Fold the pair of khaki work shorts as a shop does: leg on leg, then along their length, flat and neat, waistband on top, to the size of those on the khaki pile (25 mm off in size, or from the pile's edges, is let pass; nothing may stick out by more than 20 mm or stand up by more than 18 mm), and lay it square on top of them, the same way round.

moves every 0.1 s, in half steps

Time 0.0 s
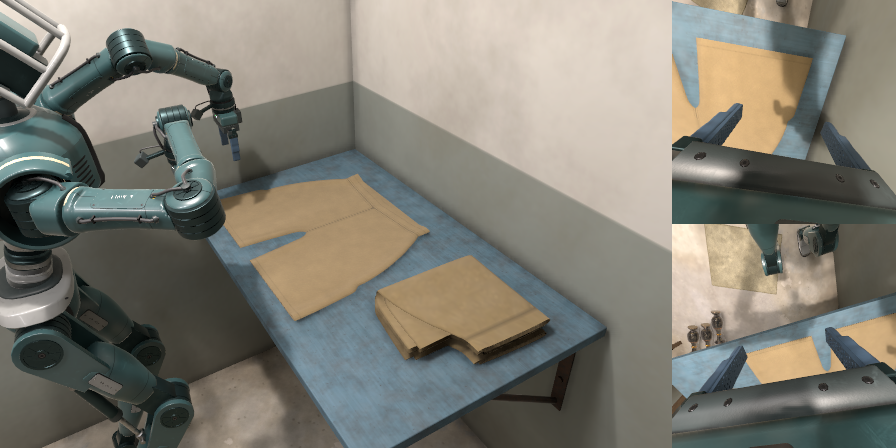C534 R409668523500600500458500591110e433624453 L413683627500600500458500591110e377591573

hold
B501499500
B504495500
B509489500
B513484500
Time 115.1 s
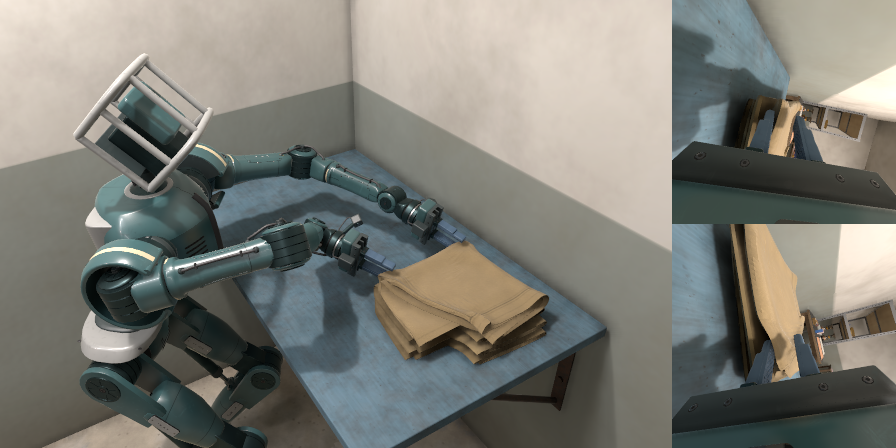C534 R521710510584525453514404474029e467659471 L567710536574528439514404474028e465687611

R484498529502500502500 L484498529502500502500
R486498528505502503500 L484498527507500503500
R486498527509500507500 L484496527511500504500
R488498524513500508500 L486498525513500508500
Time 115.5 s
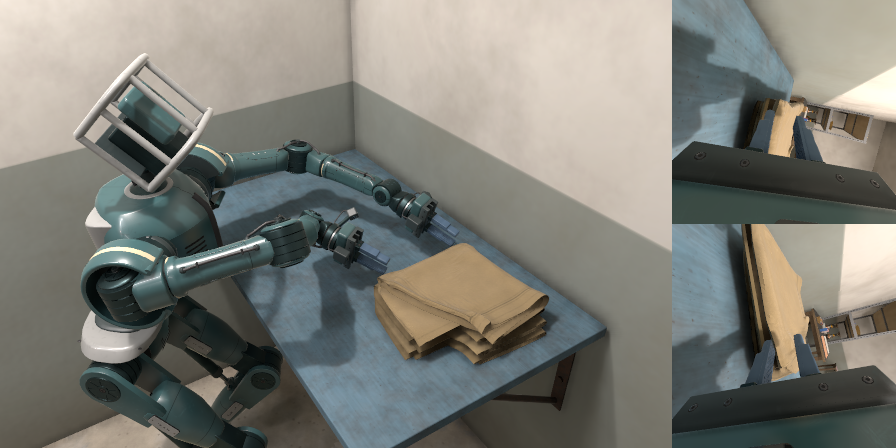C534 R518709516583530454517406470029e466660475 L564710541573533440517406469028e462685616

R489496520518500509500 L489496520516502510500e494470513
R492492515518500509500 L492492513516500510500e501468506
R494488511518500509500 L495486509518500509500
R495482509518500509500 L495482507518500511500
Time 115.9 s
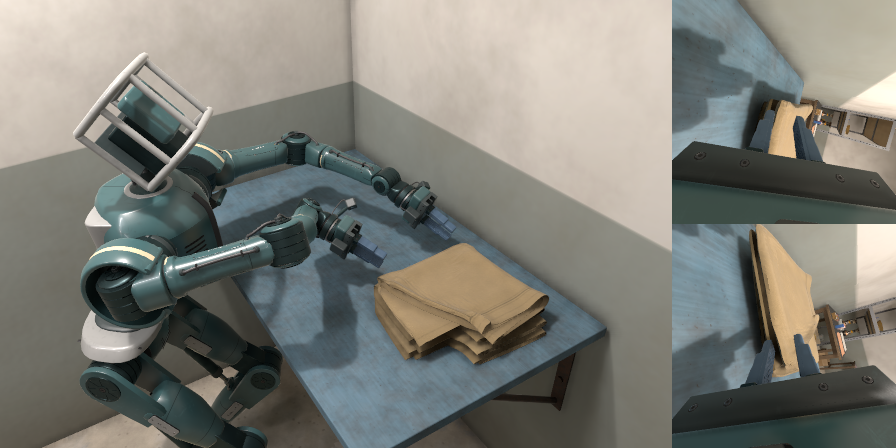C534 R517707519581542458523412458029e467658473 L563708544570545445523412458028e462679618

R497476507518500509500 L497476509518500511500
R497472507516500510500 L497472507516500510500
R497470505516500510500 L497468505516500510500
R499468504513500508500 L497468505513500508500
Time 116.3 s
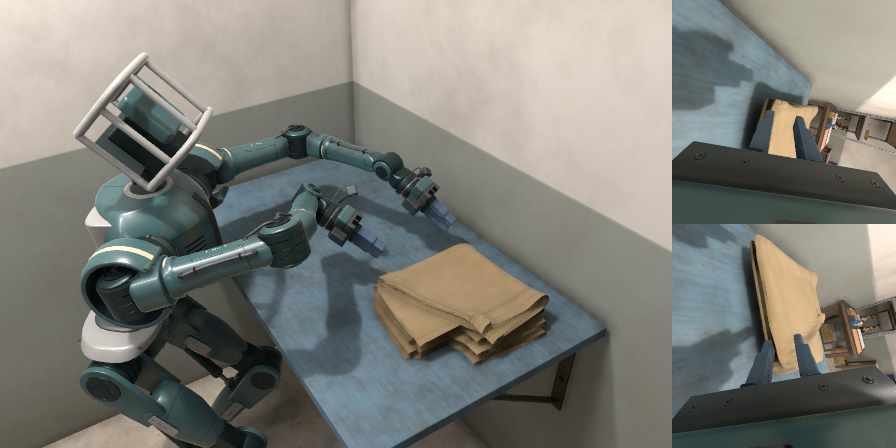C534 R516701520578552464529420448029e467655469 L562702546567556451529420448028e463673617

R498468502513500508500 L499468504513500508500
R499470504511500506500 L501470504511500506500
R500474502509500505500 L500472500509500505500
R500482502507500503500 L500482500507500503500
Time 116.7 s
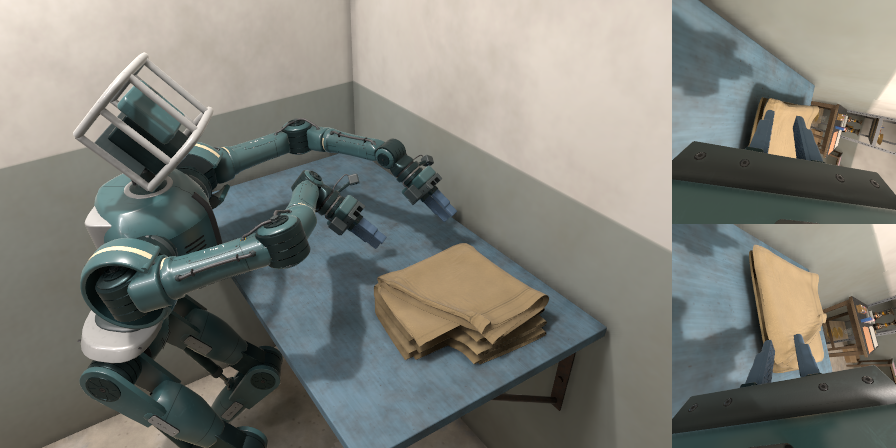C534 R516695521575557468532425442029e467652466 L562696546564562455532425442028e465668615

R500490500 L500492500
hold
L500500500
hold
B501499500
B502496500
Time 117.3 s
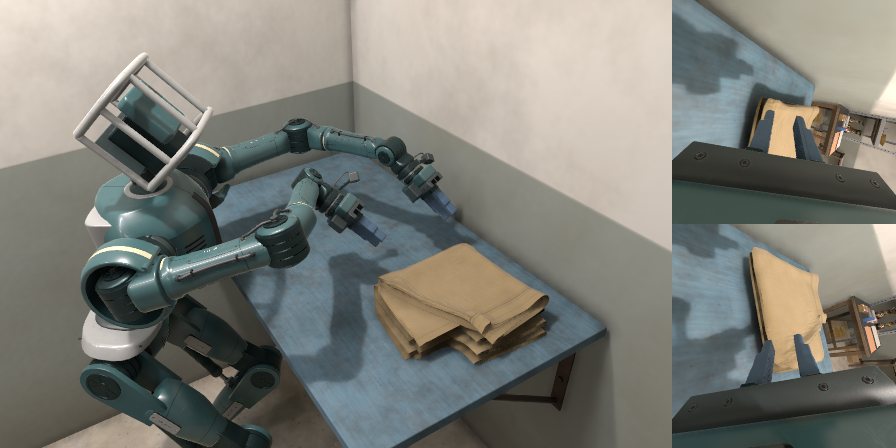C534 R516694521575558468532426441029e467652465 L562695546564562456532425442028e465668614

B505491500
B508486500
B511481500
B513477500
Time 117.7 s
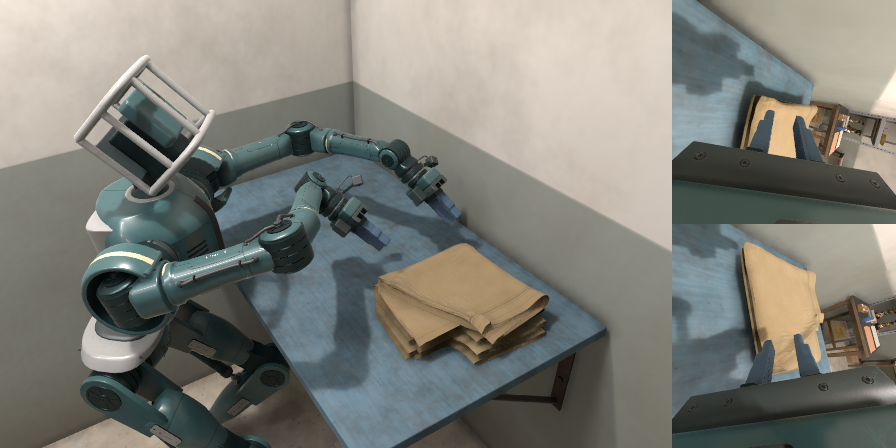C534 R518694516575558468532426441029e469652459 L564695541564562456532425442028e468668609

B515474500
L500500500 B518470500
B520467500
B521465500
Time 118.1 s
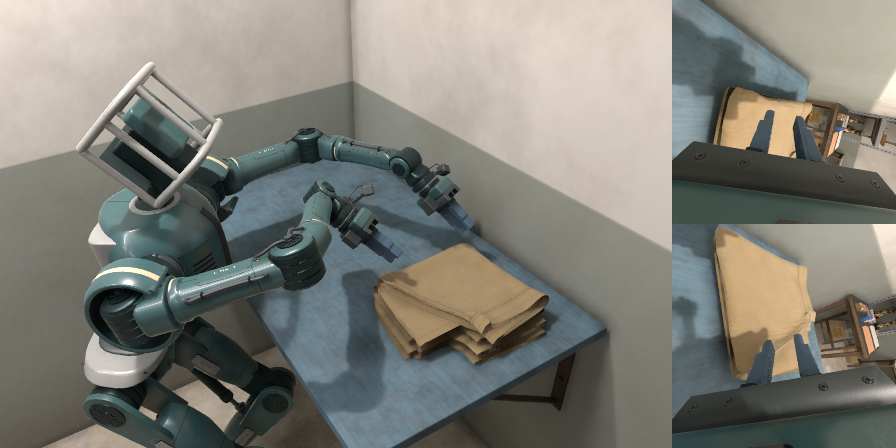C534 R524694503575558468532426441029e475652447 L570695528564562456532425442028e474668596

B521463500
B522462500
B523461499
B523461499
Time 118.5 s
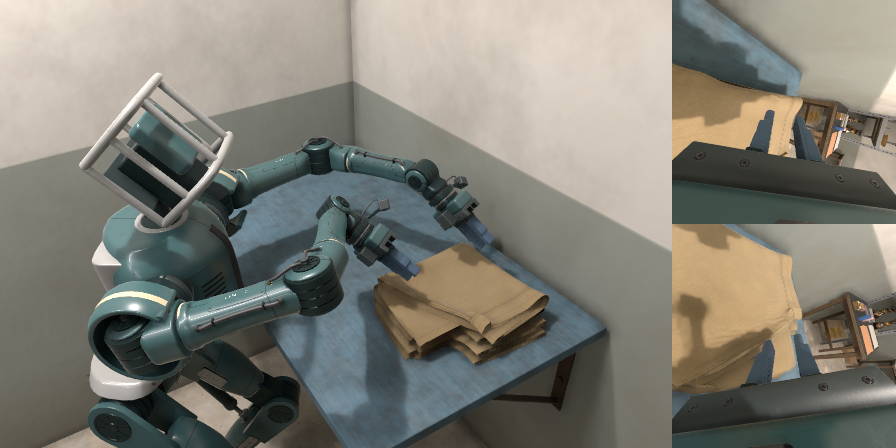C534 R532694486575558468532426441029e483652430 L578695511564563456532425442028e482668580

B522461500
B521462500
B521464500
B519467500
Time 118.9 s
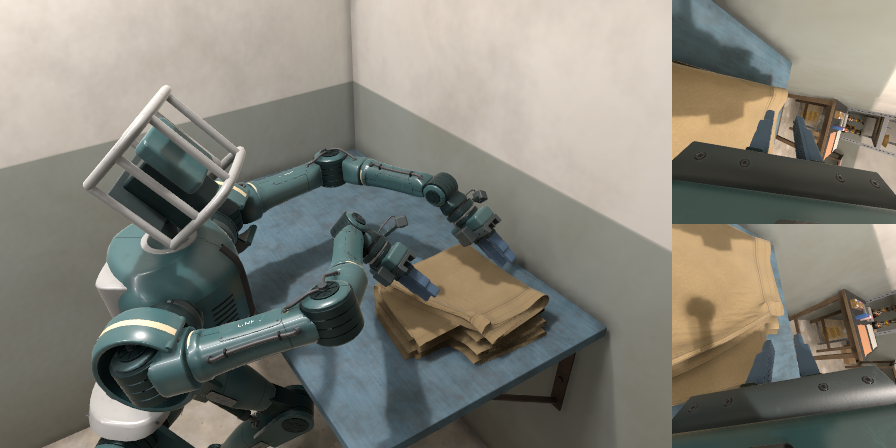C534 R540694469575558468532426441029e491652413 L586695494564563456532425442028e489668563

B518470500
B516473500
B514477500
B511481500
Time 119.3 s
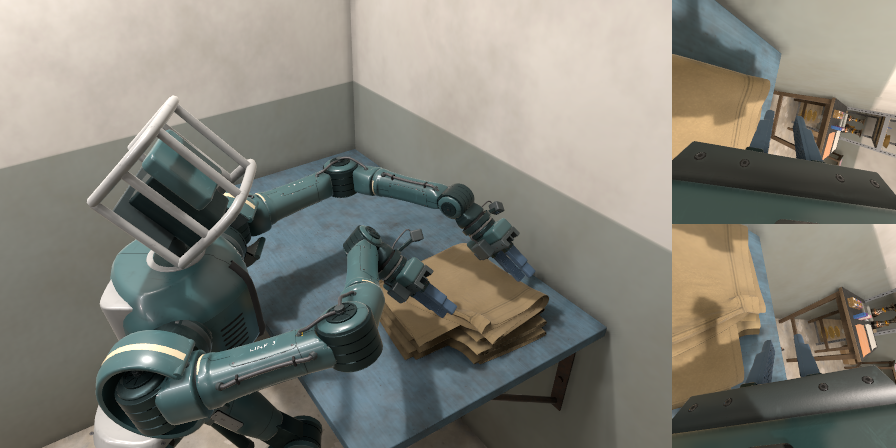C534 R546695457575558468532426441029e496652401 L592695482564563456532426442028e495668551

B508486500
B505490500
B503495500
hold
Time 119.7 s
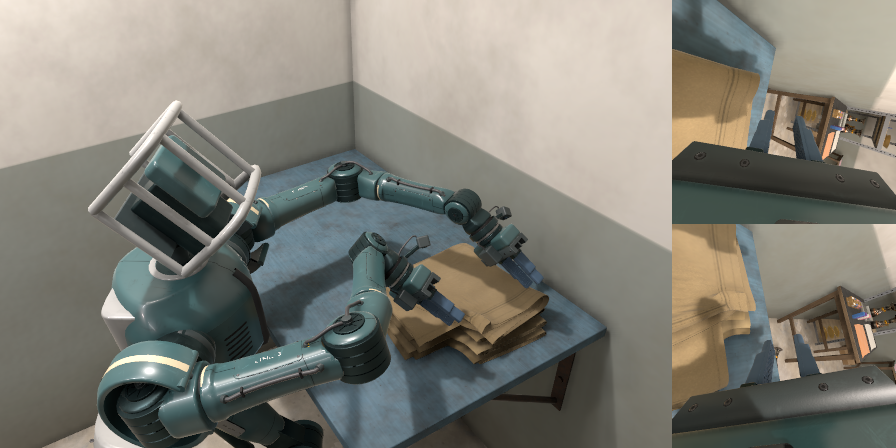C534 R548695452575558468532426441029e499652396 L594695478564563456532425442028e497668546

hold
hold
hold
hold
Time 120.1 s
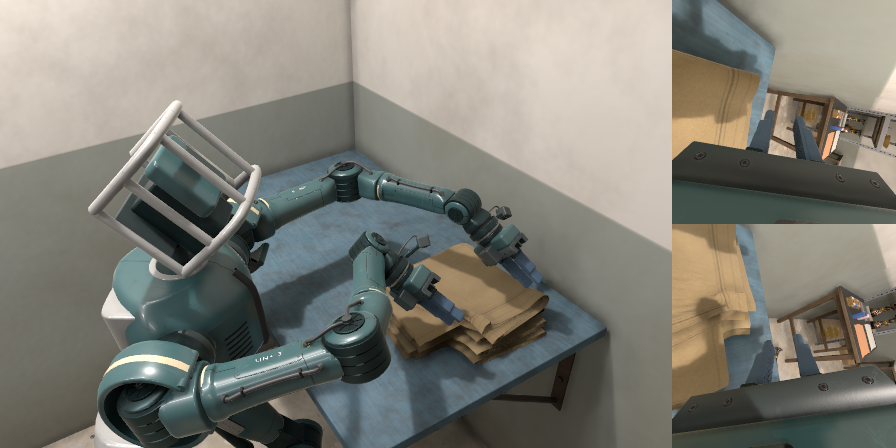C534 R548694453575558468532426441029e499652397 L594695478564563456532425442028e497668546

R501500496504496501500 L500502502502500502500
R502502489508492501505 L502502502504500501500
R502502486510490500500 L502502502507500503500
R502502486512490500505 L503502504507500503500
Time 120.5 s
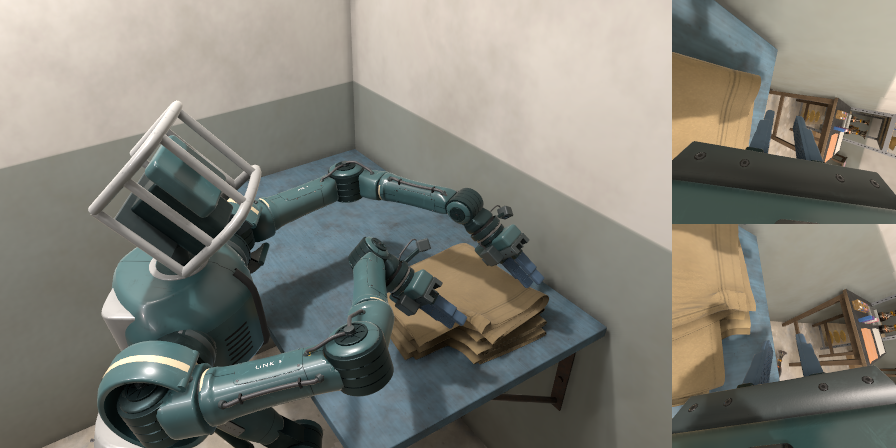C534 R548695451577559476536429439036e499652391 L594696478563565458533428439028e498667545

R502502486514488502500 L503502506507500505500
R501502484514488502504 L503504504507500505500
R501502482514486502500 L503504504509500505500
R503504481516486501505 L503504506511500504497
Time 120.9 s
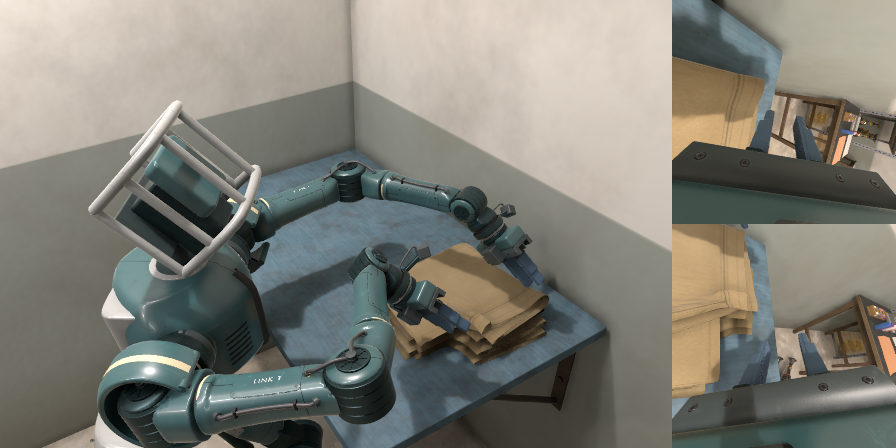C534 R548695447578562489542436436044e499653380 L595696479561569462536433435027e499666543

R503506479519484503500 L503502506511500504500
R503506479519482503505 L503504506511498504500
R503504477521482503500 L505506507511498506500
R503504479521482503505 L505506507511500506500
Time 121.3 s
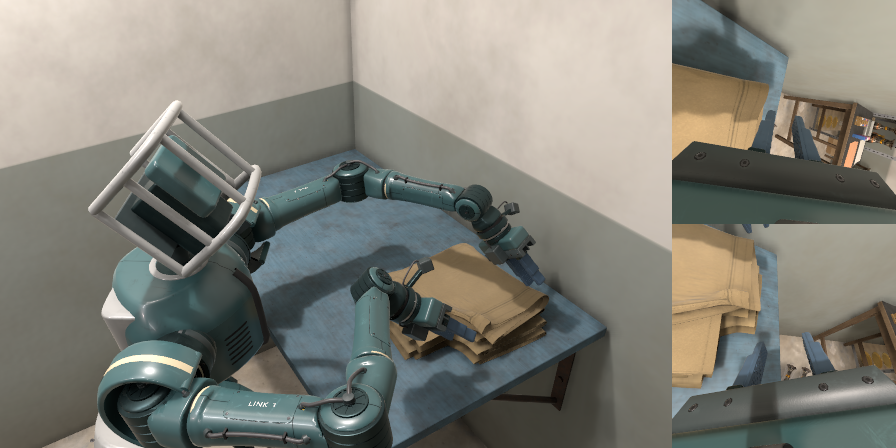C534 R549696443577563508551446433054e497656366 L595697481558574468539439430025e501664541

R503506479523480503500 L505504507511500506500
R501506480522480501505 L503504508511500506500
R501508478523480503500 L503504506513500506500
R501506478523478503505 L503504508513500506500
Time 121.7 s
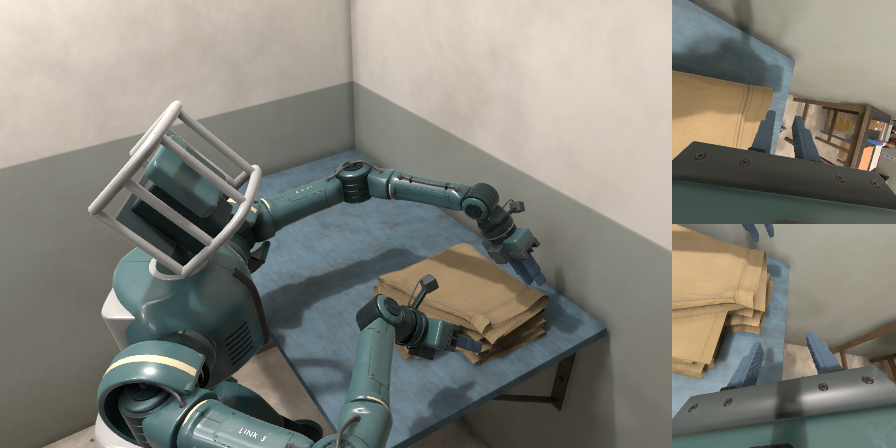C534 R549697438574561529561458433064e492662351 L596698482555579474541447425025e502663537

R501506480525478502500 L506506509513500506500
R501508480525478502506 L506506509513498508497
R499508482525478502500 L505506507513498508500
R499506482525480502506 L505504507513500506500
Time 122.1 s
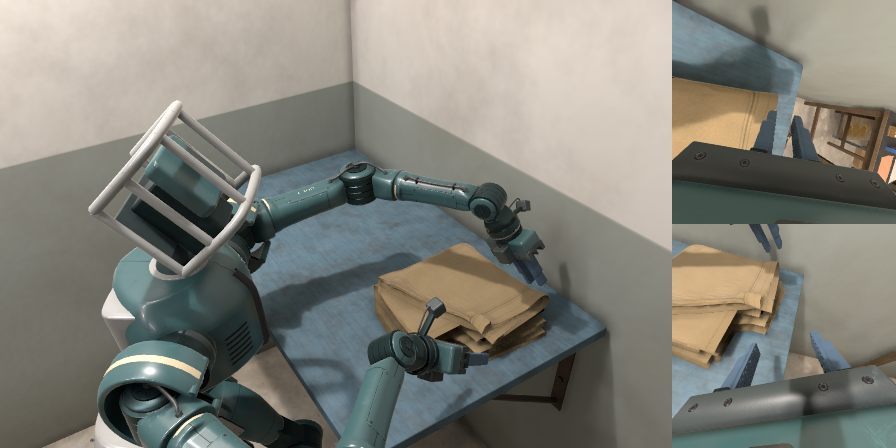C534 R549698434567554551572470437076e484668339 L597699484551584482544457421022e505661532

R499508482523480503500 L503504508513500506500
R499510482523478503507 L504504510513500506500
R499514482523478503500 L505504507513500506500
R499514484523480503506 L505504507513500506500
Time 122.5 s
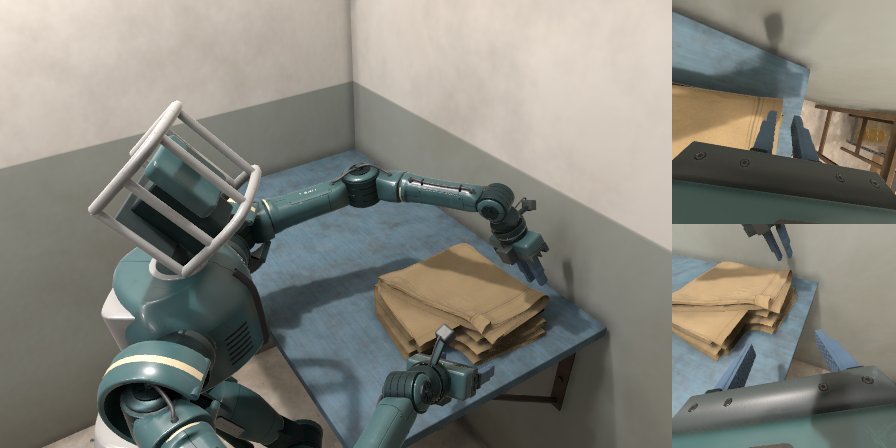C534 R549700430557546568581481445089e477671331 L598700486547588490545466417022e506660528

R498516486523482503500 L503504506511500506500
R500516486520484501505 L503502508511498506497
R502518488518484501500 L503502508511498506497
R500520490518484501505 L503504506511500504500
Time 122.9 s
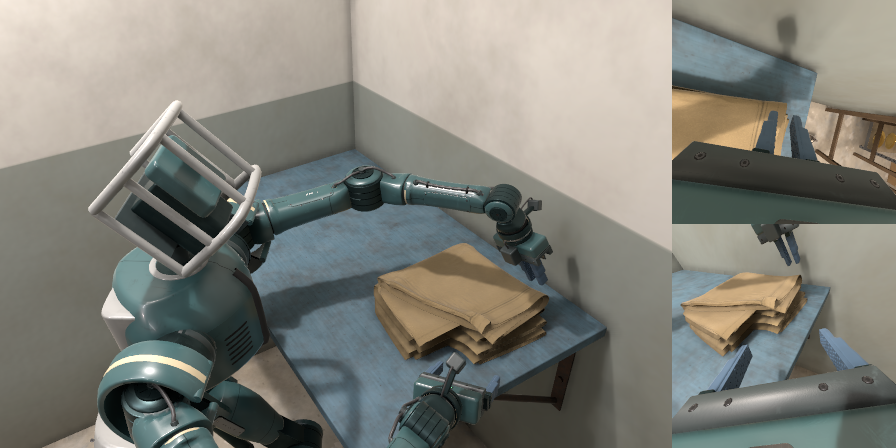C534 R549704428548535581587490453099e474675328 L599701487543590498547475415019e508659522

R496522490518482501500 L503504506509500505500
R496520490518482501504 L503502506509500505500
R496518490518484501500 L503502506509500505500
R497518492516486501503 L503504506509500505500
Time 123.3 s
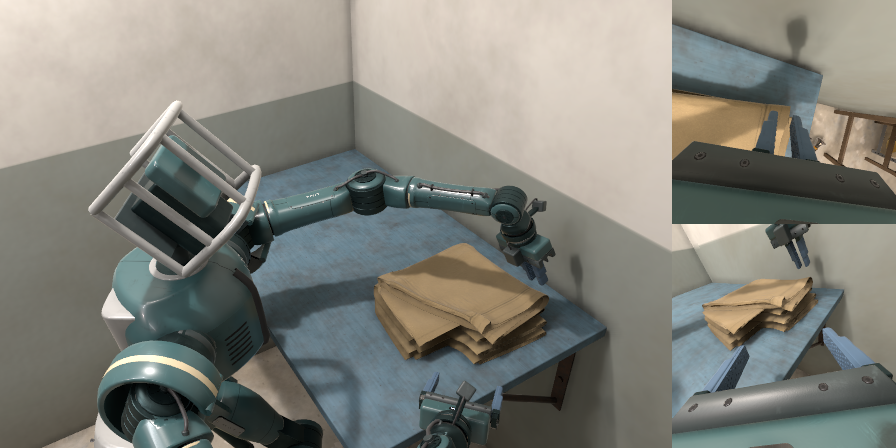C534 R549708425538524589592496462107e470693329 L600701488541591504548482414019e509659518

R497518494514488500500 L503504506509500505500
R499518494512488500503 L503502506509500505500
R499516494512490500500 L503502504507500503500
R499512494510490500500 L501502504505500503500
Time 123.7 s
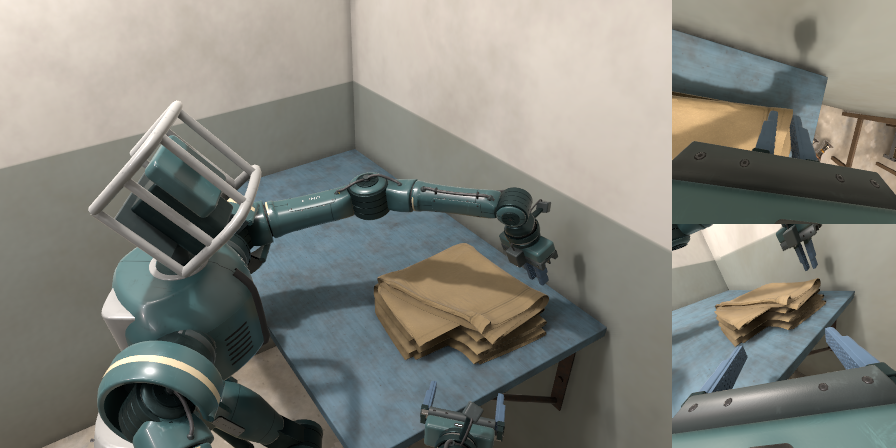C534 R549711424530516594595499470110e468702333 L600702489538592508548488413019e510659513

R497508496506494501500 L501502504504500501500
hold
hold
R500500502500500500500 L488494498
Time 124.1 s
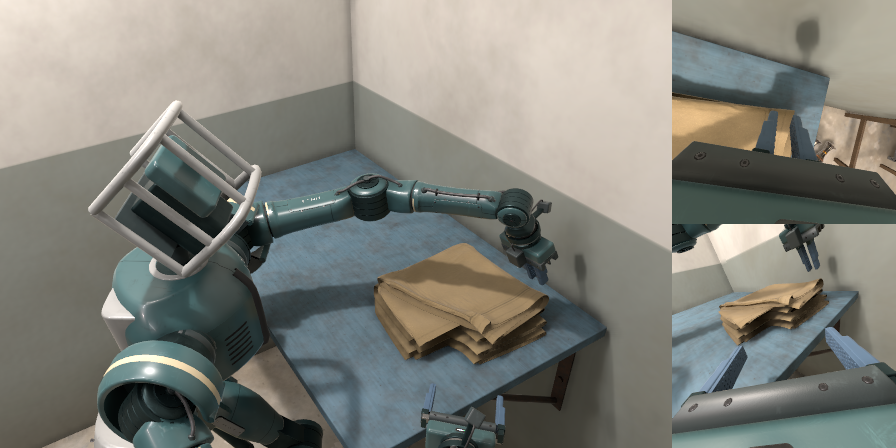C534 R548712423528514595596500471110e468704334 L600702489538592510548490413019e510659512

L475488498498500502500
L464484500
L457482499498500502500e485478547
L451480500498500502500
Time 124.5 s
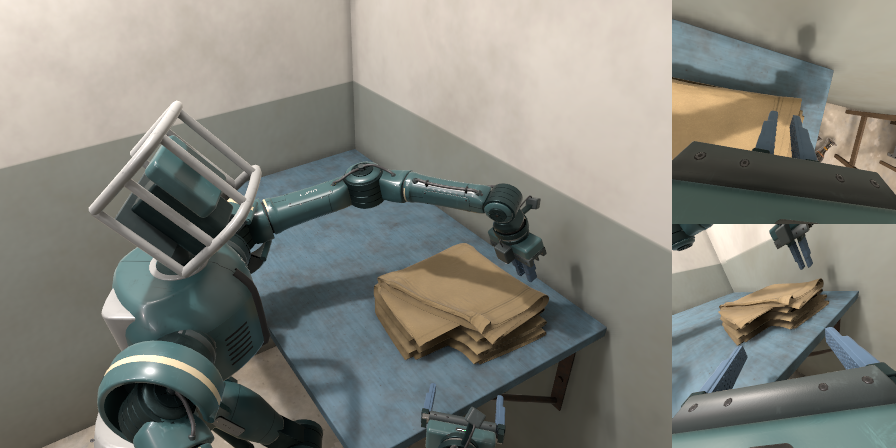C534 R548712424528514595596500471110e468704334 L592698489537593509548490413019e508656521

L447478498497500505500
L443480497497500505500
L439480497497500505500
L433478498497500507500
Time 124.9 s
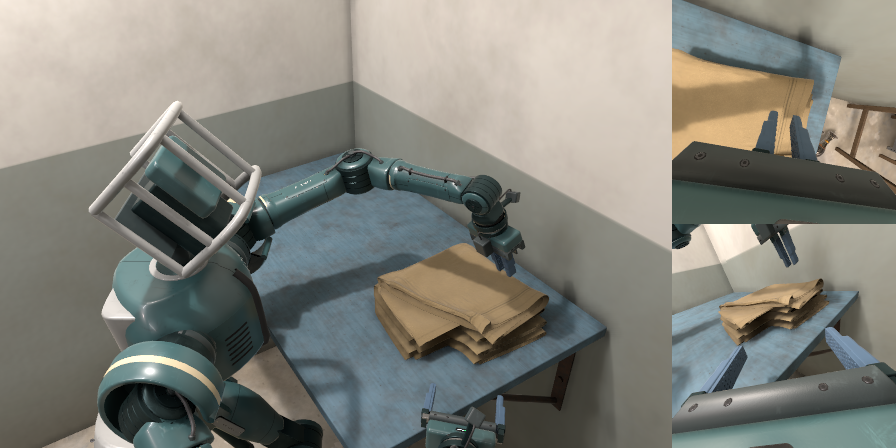C534 R548712423528514595596500471110e468704334 L580694489534594507549489413019e504653531

L431480499497500507497
L431480497497502505500e476486540
L429484497499502504496e474484539
L427484497499500506500e475486534
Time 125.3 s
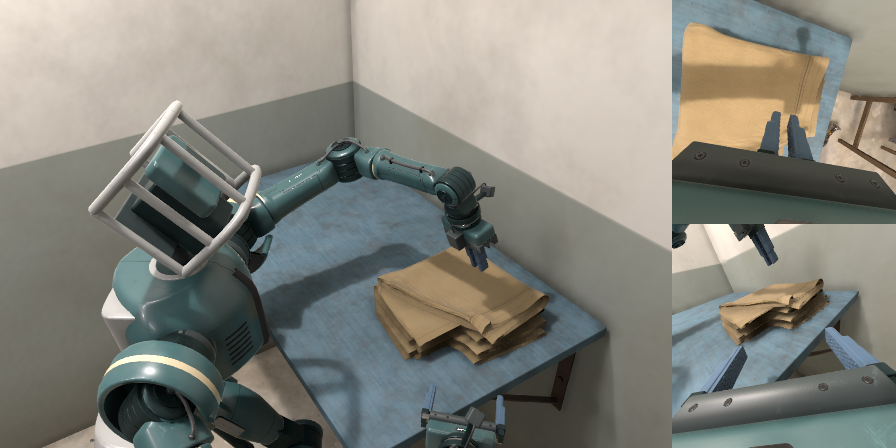C534 R548712423528514595596500471110e468704334 L565690489531595506548489413012e498650540

R500502500 L429486497497500507497e477492532
L431486497e476492530
L433490498497500505500
L437490498497500507500
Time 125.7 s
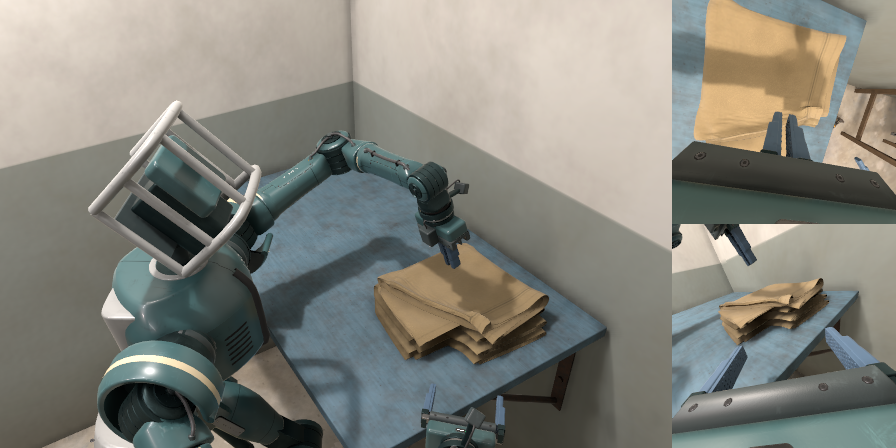C534 R548712423528514595596500471110e468704334 L551688488528596504549489413008e493648547

L443492499499500506492
L447494498499502504500
L451496500
L459496498499500504500
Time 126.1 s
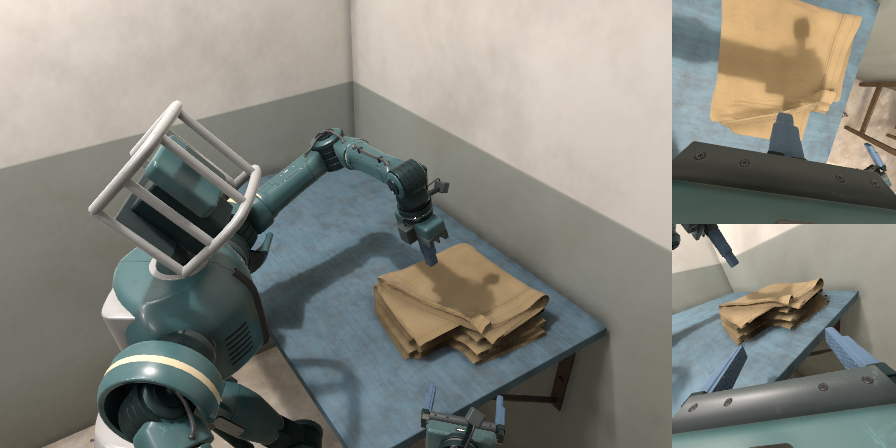C534 R548712423528514595596500471110e468704334 L540687488526596503548490413000e490648551

L467496497499500504500
L482498499498500502500
L492500499
L500500500
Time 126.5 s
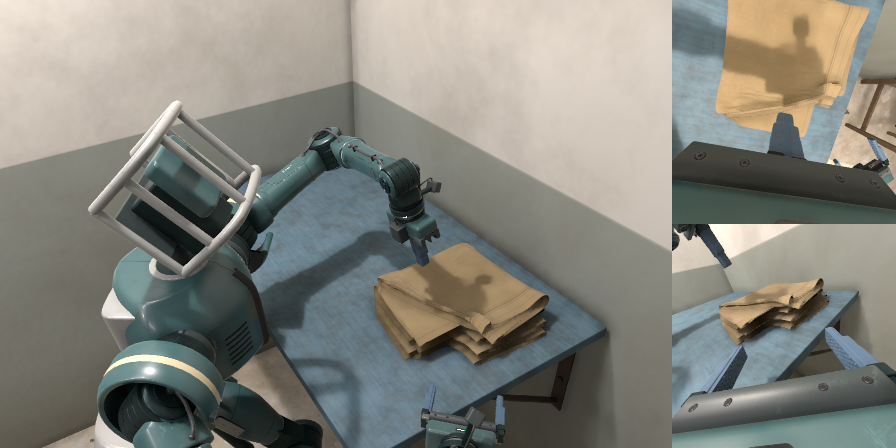C534 R548712423528514595596500471110e468704334 L536686488525597502549489413000e488648552

hold
L500500500
L492506503500500502500
L483510509501500504500
L476516512503500506500
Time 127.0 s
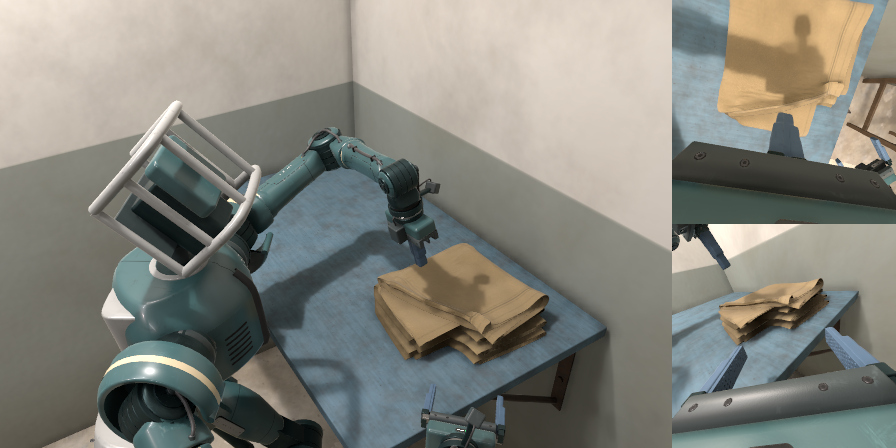C534 R548712423528514595596500471110e468704334 L535687489523597502549490413000e488649553

L474518512503500506500
L472524513503500506500e486502514
L470528515501500508500
L470530513501500508500
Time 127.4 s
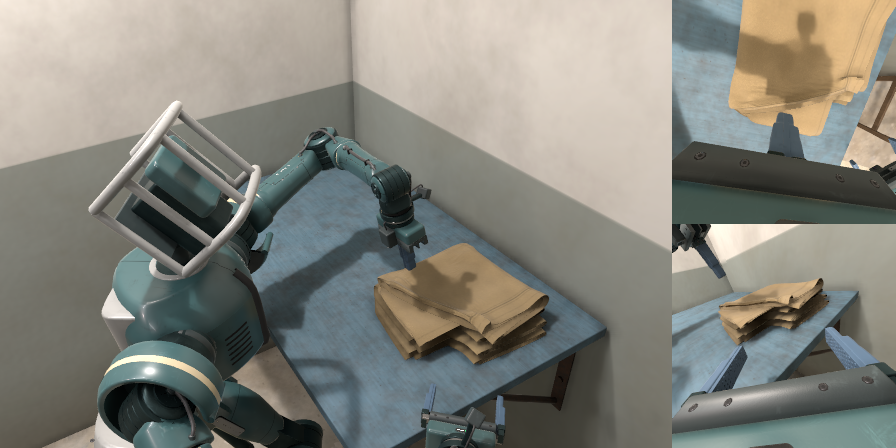C534 R548712423528514595596500471110e468704334 L529692492519598504549494413000e485650556

L470534513504500510500
L472536513504502510500
L473538510504502510500
L475540508
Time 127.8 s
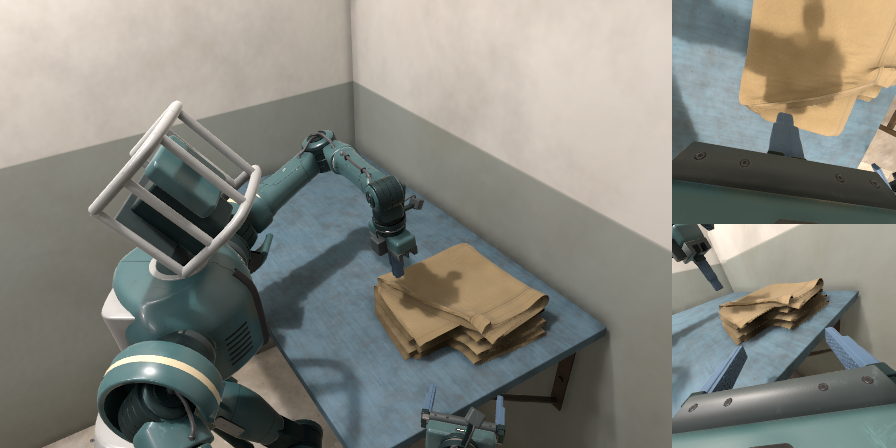C534 R548712423528514595596500471110e468704334 L523699494513599506548499413000e484653559

L479540505
L482540503
L488540502
L494538501
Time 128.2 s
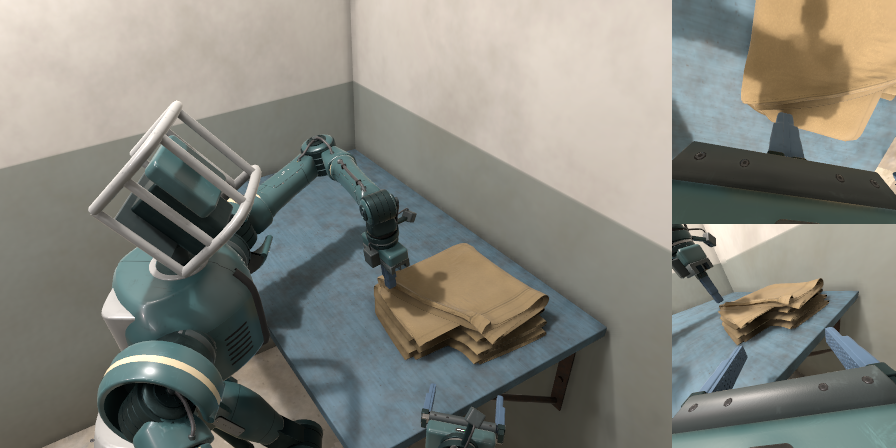C534 R548712423528514595596500471110e468704334 L519708495512599507548500413000e483657561

L498534500
L500528500
L500522500
L500514500
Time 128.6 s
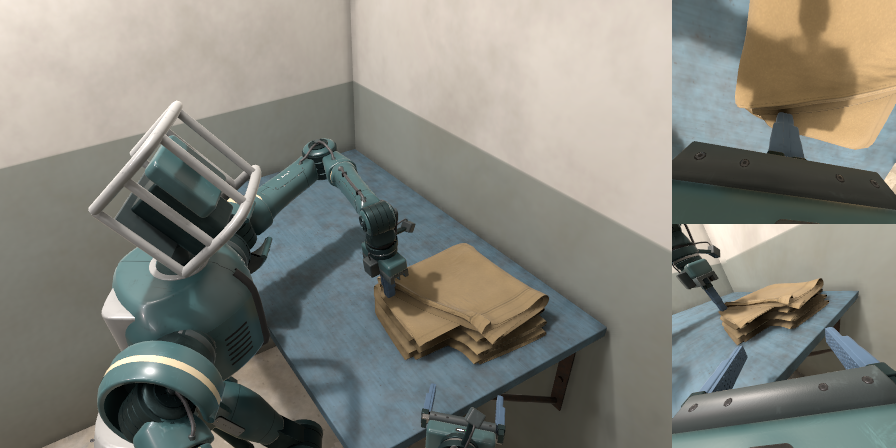C534 R548712423528514595596500471110e468704334 L519714495512599507548500413000e483659561

hold
hold
hold
L500502500
L500506500
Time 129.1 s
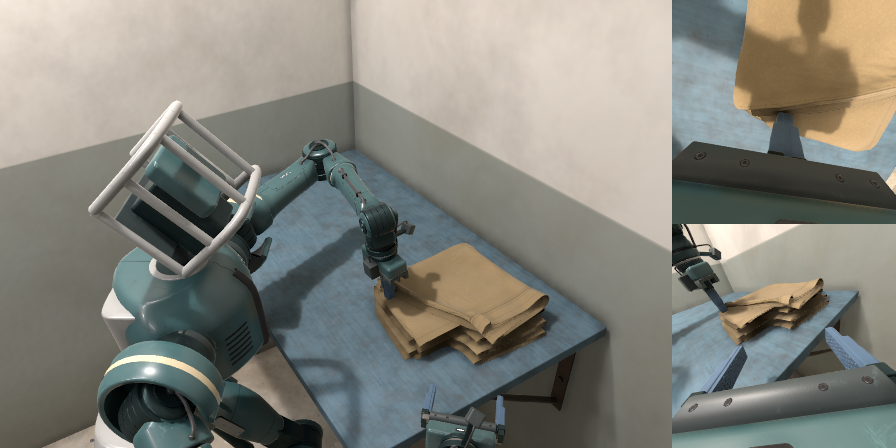C534 R548712423528514595596500471110e468704334 L519715495512599507548500413000e483660561

L502508502
L502508502
hold
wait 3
L498500502
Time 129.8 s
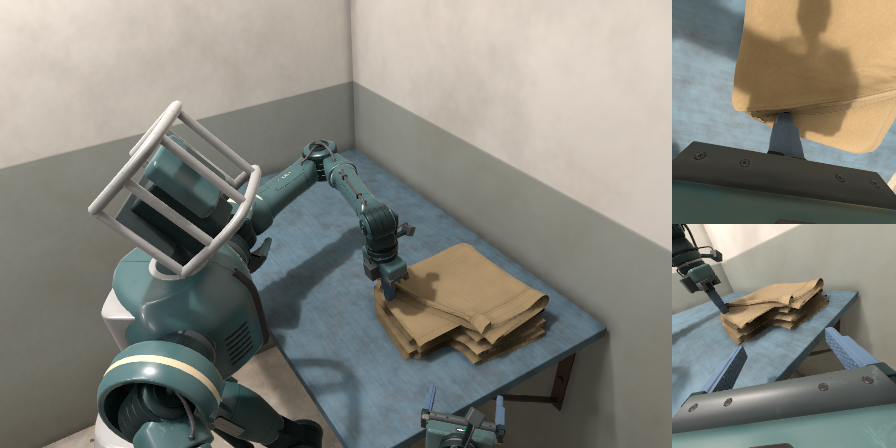C534 R548712423528514595596500471110e468704334 L519716495512599507548500412000e483660561

L497500505
L497502507
L495502507
L495502507
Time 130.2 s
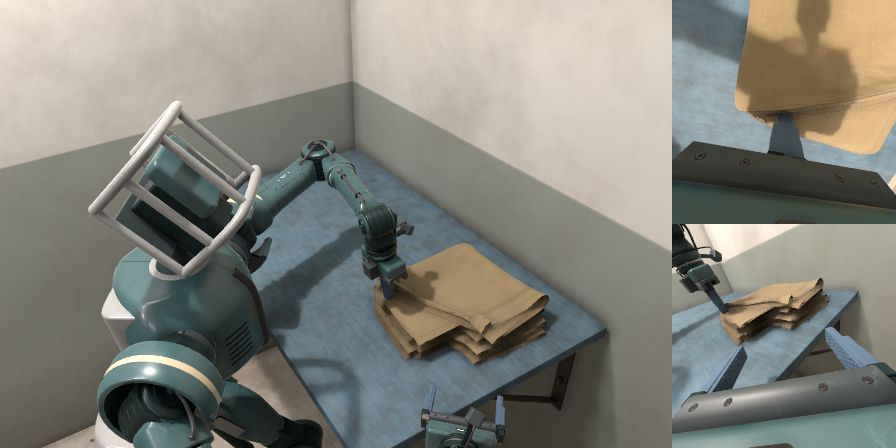C534 R548712423528514595596500471110e468704334 L519716496512599506548500412000e482660562

L495500507e494496503
L495500505e494492503
hold
R500500500 L498502502
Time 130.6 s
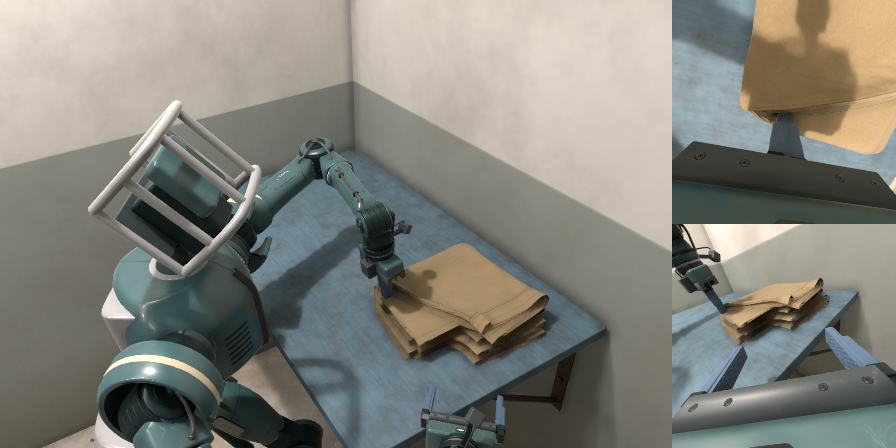C534 R548712423528514595596500471110e468704334 L518716497512599507548500413000e481659563

hold
hold
hold
L500490500
L502478498500498500500
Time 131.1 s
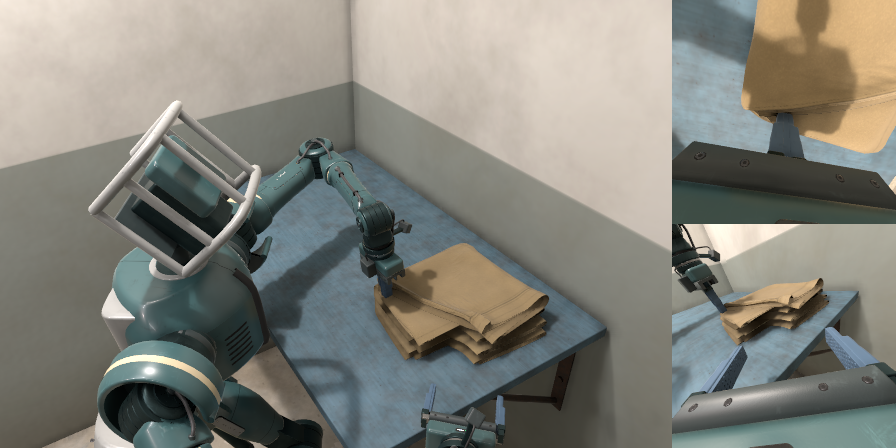C534 R548712423528514595596500471110e468704334 L518715497512599507548500413000e480659563

L503476495500496500500
L507482493500492500500
L511490492500488502500
L513492492498486502500
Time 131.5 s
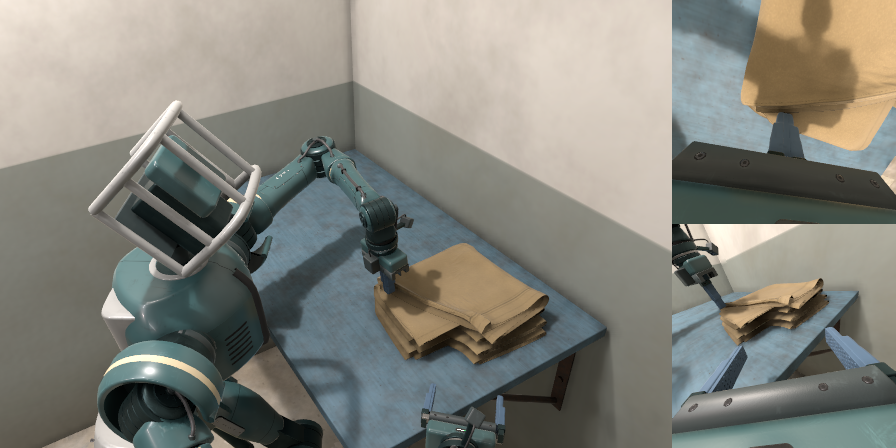C534 R548712423528514595596500471110e468704334 L519711496511599507554500416000e482658561

L515494490498484502500
L516496487498482502500
L518500487500482502500
L518502487500482500500
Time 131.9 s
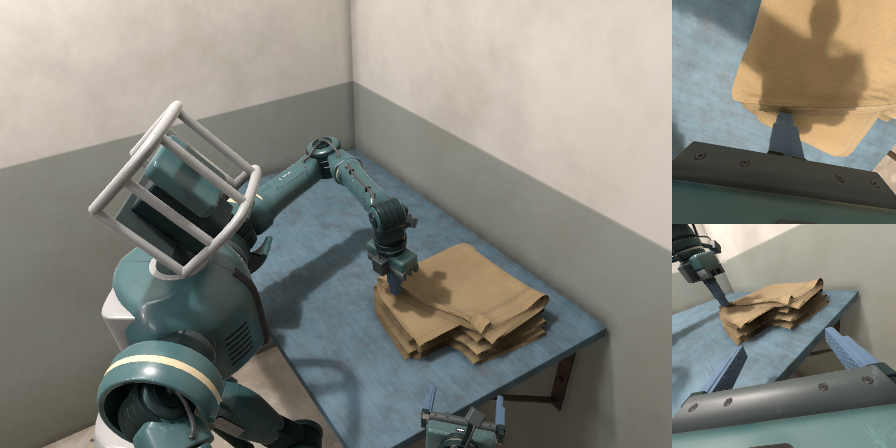C534 R548712423528514595596500471110e468704334 L523711493509599508564501423000e486657558

L516504487498482500500
L516506487498484500500
L513508492498486500500
L509510494500488500500
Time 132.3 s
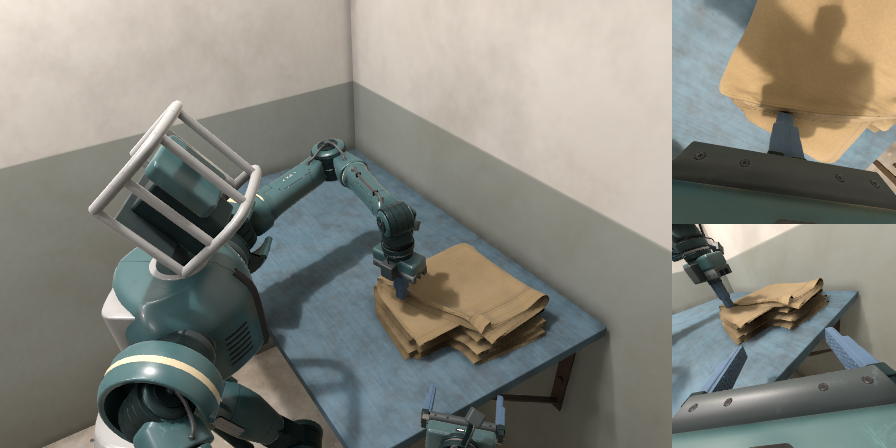C534 R548712423528514595596500471110e468704334 L526712491508599508573500431000e489657555

L506516497
L504522499
L502516502
hold
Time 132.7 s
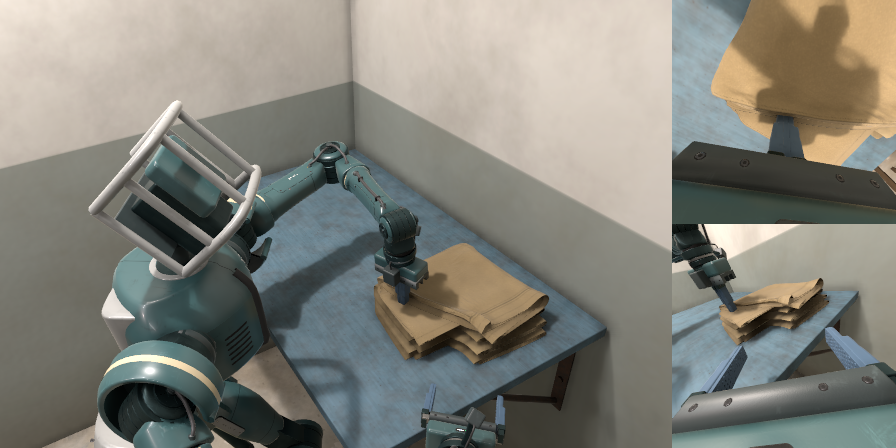C534 R548712423528514595596500471110e468704334 L527715491507599508574500432000e490658554

L500500500
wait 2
L498500502
L497500505
L495500505
L493500507
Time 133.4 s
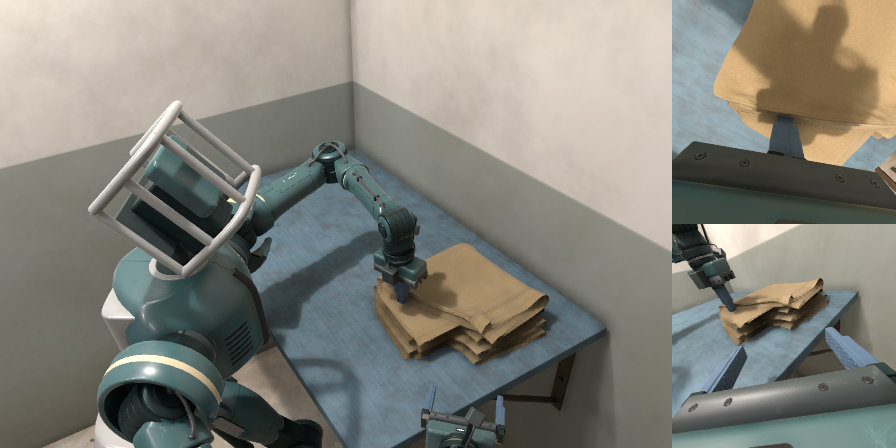C534 R548712423528514595596500471110e468704334 L526715492508599508574500432000e489659555

L493500507
L493502507
L495502507
L495500505
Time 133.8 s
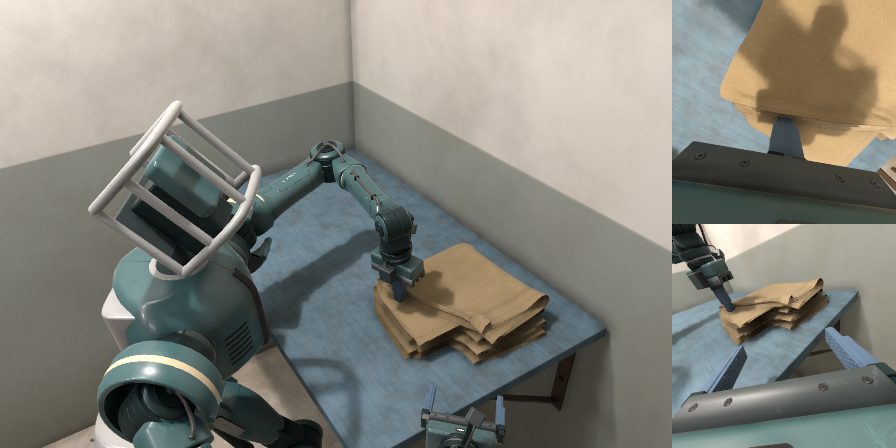C534 R548712423528514595596500471110e468704334 L525715493508599508574500432000e487659557

L496500503
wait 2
L500502500
L500504502
L500504502
